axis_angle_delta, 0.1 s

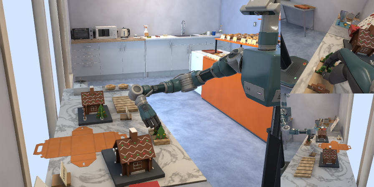R 449 -245 61, -42 12 -90, 6 99 10, 8, tips 15 35 124, 23 58 125, 7 58 125, -10 40 66, -21 39 60. Base. Camera 817 967 630, -21 -93 -29, -97 23 -2

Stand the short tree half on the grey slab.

position: 0.0 0.0 0.0; gripper: 0.1; thumb: 0.0 0.3 0.0; index: 0.0 -0.5 0.0; middle: 0.0 -0.5 0.0; ring: 0.0 0.0 0.0; little: 0.0 0.0 0.0
